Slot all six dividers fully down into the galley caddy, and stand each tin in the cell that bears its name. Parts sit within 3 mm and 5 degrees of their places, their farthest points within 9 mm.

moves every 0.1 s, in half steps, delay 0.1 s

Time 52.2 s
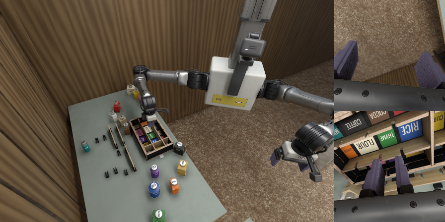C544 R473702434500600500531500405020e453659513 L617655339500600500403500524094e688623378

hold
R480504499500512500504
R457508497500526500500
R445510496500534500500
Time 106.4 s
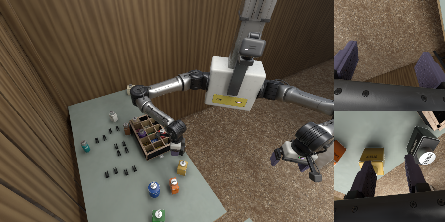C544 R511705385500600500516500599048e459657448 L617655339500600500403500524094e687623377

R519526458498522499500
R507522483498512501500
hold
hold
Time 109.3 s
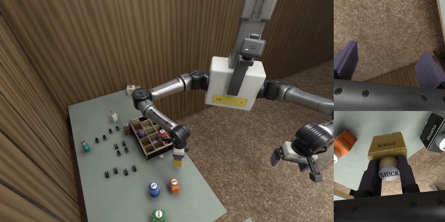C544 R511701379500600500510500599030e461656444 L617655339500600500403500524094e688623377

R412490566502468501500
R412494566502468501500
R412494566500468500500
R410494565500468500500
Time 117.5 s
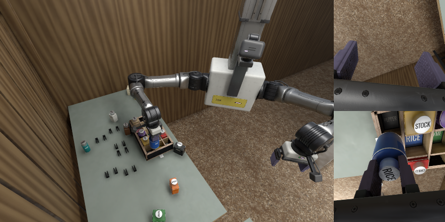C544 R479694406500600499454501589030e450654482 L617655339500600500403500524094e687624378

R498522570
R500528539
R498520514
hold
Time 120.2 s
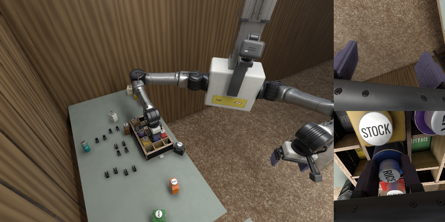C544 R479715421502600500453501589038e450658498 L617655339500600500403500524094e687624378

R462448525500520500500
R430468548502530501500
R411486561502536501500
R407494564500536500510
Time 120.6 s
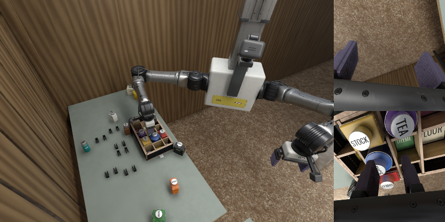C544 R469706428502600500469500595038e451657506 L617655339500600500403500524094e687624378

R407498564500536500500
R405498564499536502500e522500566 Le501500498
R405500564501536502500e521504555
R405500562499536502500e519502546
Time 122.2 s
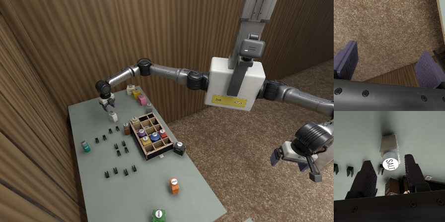C544 R397708477500600500561500579048e459656529 L617655339500600500403500524094e687624377

hold
R500498500
R502502499
R508510492499494502500
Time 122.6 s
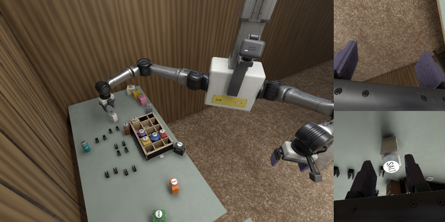C544 R397708477500600500562499579048e459656529 L617655339500600500403500524094e687624377

R514520487498490501500
R516530486498490499500
R516534488500492500493
R510530492e500508500 Le502500501
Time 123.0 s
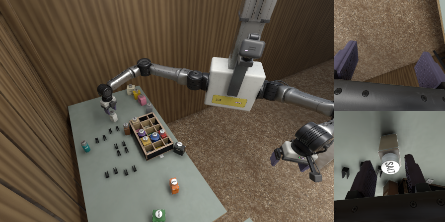C544 R399712474500600499558501582048e459656529 L617655339500600500403500524094e687624377

R505522497500498500460
R500512500500498500460
R500506500500500500466
hold
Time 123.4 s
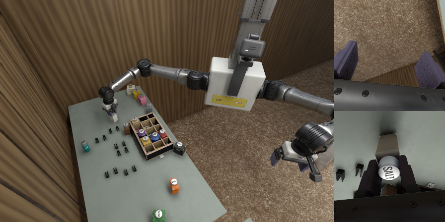C544 R400717473500600500555500583030e459657529 L617655339500600500403500524094e687624377

hold
hold
R500476500
R501444498500504500500
R505414495500508500500
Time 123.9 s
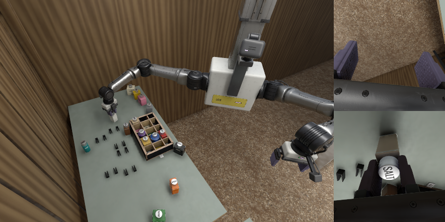C544 R400716473500600500556501583030e459657529 L617655339500600500403500524094e687624377

R515400491500510500500
R539408479500512500500
R564426461500512500500e502500507
R584452450501512498500e503506505
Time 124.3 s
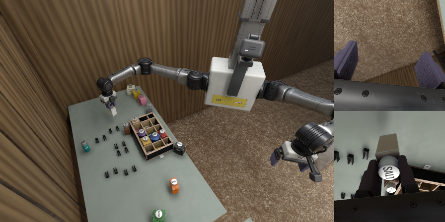C544 R404697471499600499561501579030e460655531 L617655339500600500403500524094e687624377

R593472444501512498500e501504502
R596488443501512498500e499502498
R596492441498510499500
R599494439498510499500
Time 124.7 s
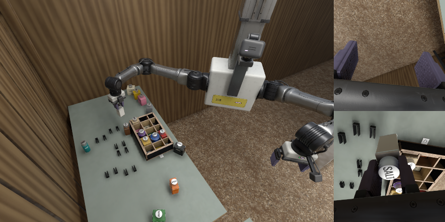C544 R422689460499600500568501573030e461656532 L617655339500600500403500524094e687624377

R601496440501512498500
R599496439501512498500
R599496439501512498500
R599494439501512498500
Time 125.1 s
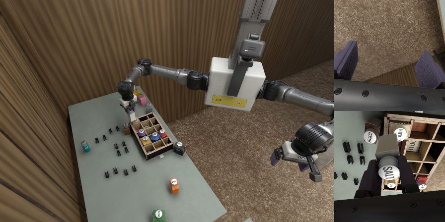C544 R443688448499600500574501567030e458655527 L617655339500600500403500524094e687624377

R601496440501512498500
R599496439498512499500
R598496441498512499500
R598494441501512498500
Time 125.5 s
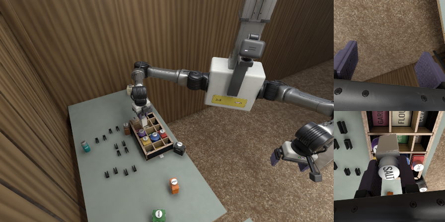C544 R463687436499600500580501561030e454654516 L617655339500600500403500524094e687624377

R598494441501512498500
R599500439500510500500e489498400
R596510443498510499500e494496399
R584532450498512499500e499502411
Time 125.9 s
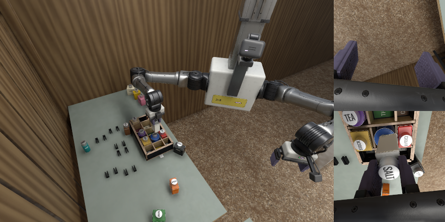C544 R481686425499600500584501554030e450654496 L617655339500600500403500524094e687624377

R566552460501512498500e503508426
R539556477501508498500
R515546491500504500500
R502528501500502500500
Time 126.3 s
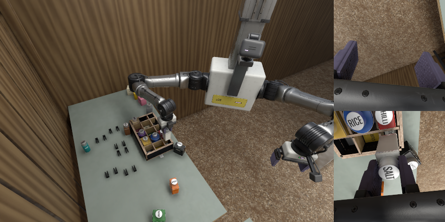C544 R498695415499600500588501547030e450655481 L617655339500600500403500524094e687624377

hold
hold
hold
hold
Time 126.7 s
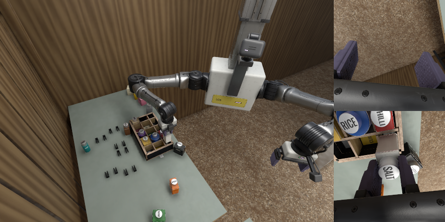C544 R498699415499600500589501546030e450656480 L617655339500600500403500524094e687624377

R498508499
R499518498
R499526498
R500532500
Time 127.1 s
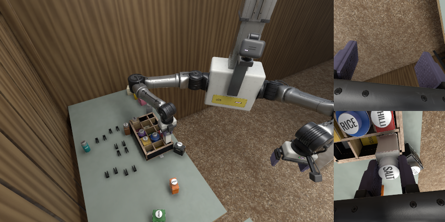C544 R498700415499600500589501546030e450657480 L617655339500600500403500524094e687624377

R500536500
R500540500
R500542500
R500540500
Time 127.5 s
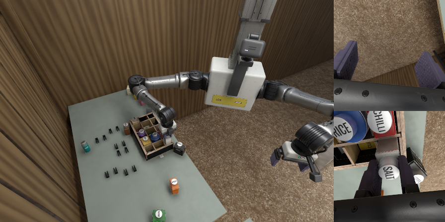C544 R498708414499600500589501546030e450659480 L617655339500600500403500524094e687624377

R500530500
R500518500498500499510
R500508500498500499508
hold
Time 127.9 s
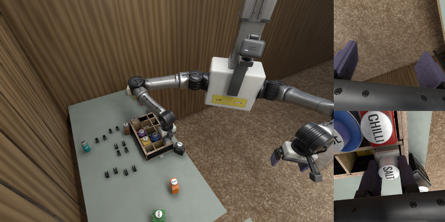C544 R498714414499600500589501546030e450661480 L617655339500600500403500524094e687624377

R500502500
hold
hold
hold
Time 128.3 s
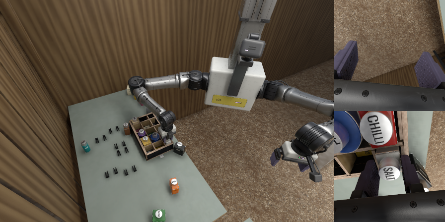C544 R498715414500600499589501546038e450661480 L617655339500600500403500524094e687624377

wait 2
R500474500
R492450500502500501500
R457450499507492504500
R418468499513484507500
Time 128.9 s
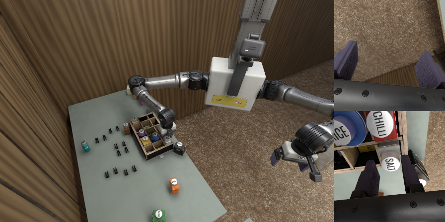C544 R498710414499600499589501547038e450660481 L617655339500600500403500524094e687624377

R395484499514480508500
R390494500514478510510
R388498500515478512500
R387500497515478512500
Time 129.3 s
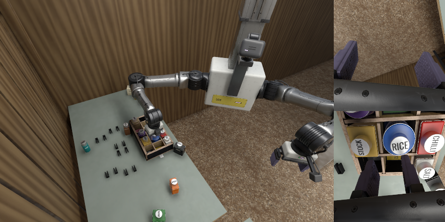C544 R475705414492599509580501560038e450658486 L617655339500600500403500524094e687624377

R387500497515478512500e498494501
R387498497515476514500e499492496
R387498497512476516500
R387498497512476516500
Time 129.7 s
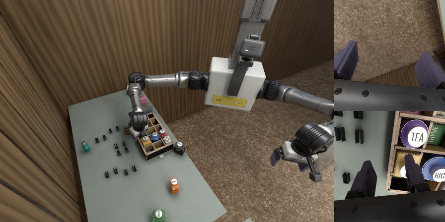C544 R452705414482597518569500572048e450657486 L617655339500600500403500524094e687624377

R385500497512478518500
R386498495512478518500
R386498493512476518500
R388498493510476517500
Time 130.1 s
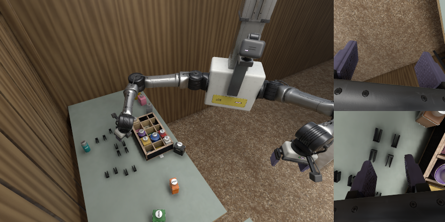C544 R428705413468592522557500582048e450658484 L617655339500600500403500524094e687624377

R388498495509476519500
R386498495508476519500
R386498493508476519500e501496473
R386498493507476520500
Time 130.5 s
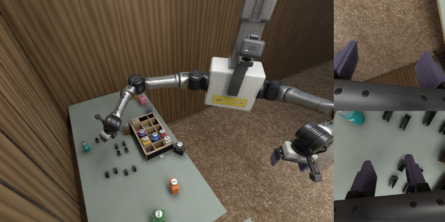C544 R404704412454586522543500590048e450658480 L617655339500600500403500524094e687624377

R385496490507476520500
R386498493505476520500
R389496491505476520500
R393498490503478519500
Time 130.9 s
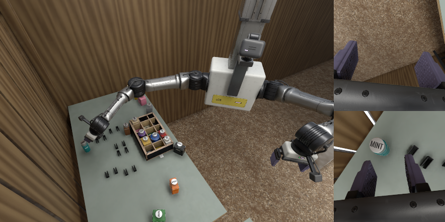C544 R381704411440578517527500596048e451659473 L617655339500600500403500524094e687624377

R416504490502482515500
R442512493501488511500
R470510496
hold
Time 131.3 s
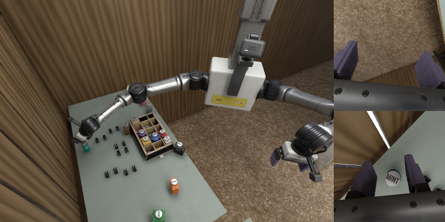C544 R365705410432573512517500599048e454661462 L617655339500600500403500524094e687624377

hold
hold
R509512496499492502500
R520524493499486502500
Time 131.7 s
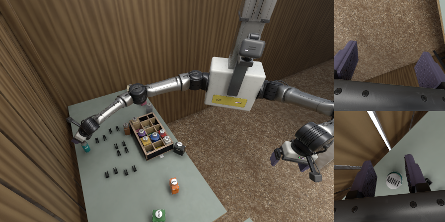C544 R364705409432572511516500599048e454662461 L617655339500600500403500524094e687624377

R524534494500484500500
R520536495500486500493
R512532495500490500500
R505522497500496500460
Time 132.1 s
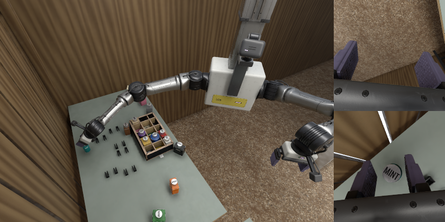C544 R368711408430572504506500600048e452663468 L617655339500600500403500524094e687624377

R501512498500498500460
R501506498500500500462
hold
hold
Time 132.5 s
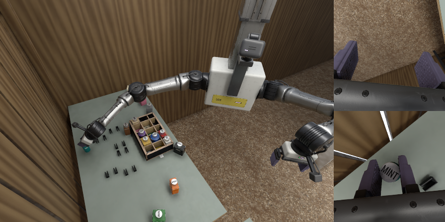C544 R369714408430571503505500600030e452664468 L617655339500600500403500524094e687624377

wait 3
Re501514502
Re501522502
Re503524505
Re503522503
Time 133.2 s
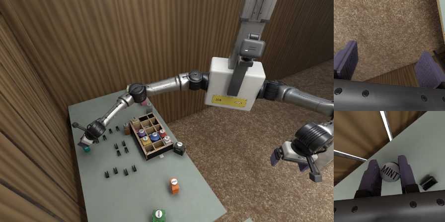C544 R369714408430571503505500600030e453667469 L617655339500600500403500524094e687624377

Re504522501
Re504524499
hold
Re504522499
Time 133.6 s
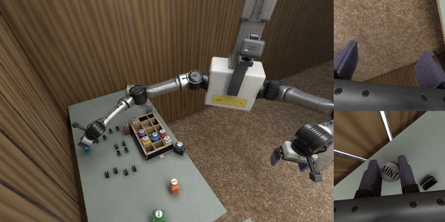C544 R369714408430571503505500600030e453671469 L617655339500600500403500524094e687623377

Re506526500
Re507528498
R500498500
R499474502500502500500e499504496
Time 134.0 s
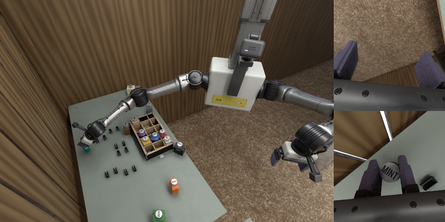C544 R369714408430571503505500600030e454676469 L617655339500600500403500524094e687624377

R499444502500508500500
R501414502500516500500
R509398506500522500500
R532402521500524500500
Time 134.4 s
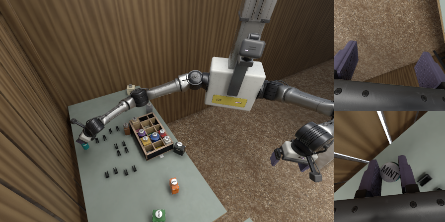C544 R369704409431572507510500599030e454674468 L617655339500600500403500524094e687624377

R556420540500524500500
R576448555500524500500
R589472561500526500500e486474583
R595490562500526500500
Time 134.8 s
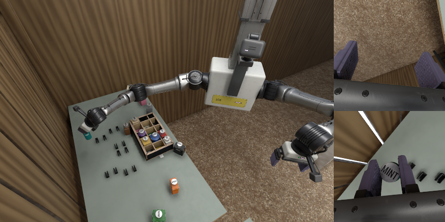C544 R380687415433572518527501596030e452669476 L617655339500600500403500524094e687624377

R597500563501526498500
R597504565501526498500
R593502562502524499500
R565502544502516499500
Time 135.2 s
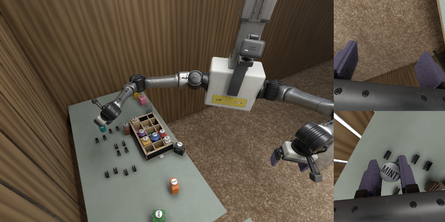C544 R400685428437571530544501590030e450663493 L617655339500600500403500524094e687624377

R534502521501510498500
R516504510
R514502508500504500500
R514502510500504500500
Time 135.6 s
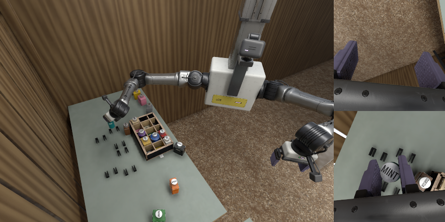C544 R409685434440571536551500586030e450659498 L617655339500600500403500524094e687624377

R516500510500504500500
R514500510501504498500
R514500510501504498500
R514500510500504500500
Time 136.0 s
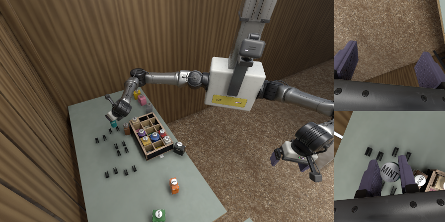C544 R412686437441571538554500584030e451658500 L617655339500600500403500524094e687624377

R514500510500504500500
R514502510500504500500
R513502512500504500500
R513500512
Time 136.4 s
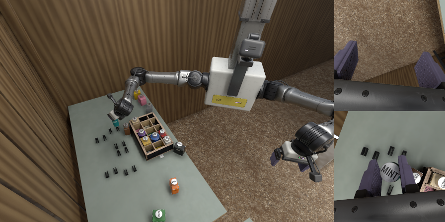C544 R415686439442572539556500583030e451657502 L617655339500600500403500524094e687624377

R521498514500506500500e503490513
R535498517500510500500e503454511 Le500500500
R544498522500510500500e507426514
R553498526500512500500e510402515
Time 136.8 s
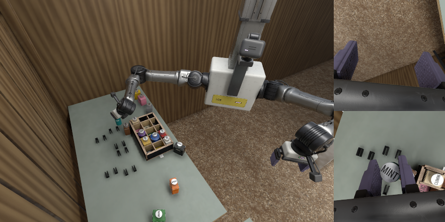C544 R419686441443571541559500581030e451654504 L617655339500600500403500524094e687624377

R572494532500514500500e516382510
R594496543502520501500e524368504
R599500555501524498500e532378504
R597502563499526498500e538390506
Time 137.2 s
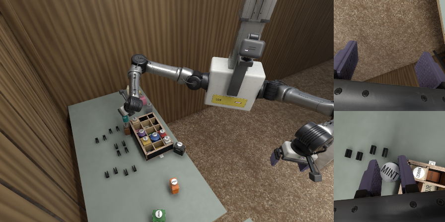C544 R432685449447571547567501574030e454634507 L617655339500600500403500524094e687624377

R598502567501526498500e542394497
R599504565501526498500e547398488
R597512563501526498500e536428491
R590528559501526498500e515474498
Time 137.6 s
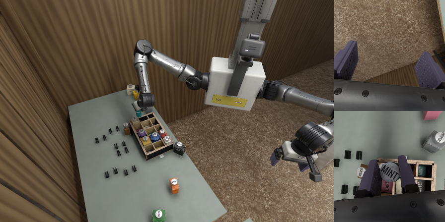C544 R450686460455571554577501563030e463612506 L617655339500600500403500524094e687624377

R574540549501524498500
R548546531501518498500
R523540514500512500500
R507522506
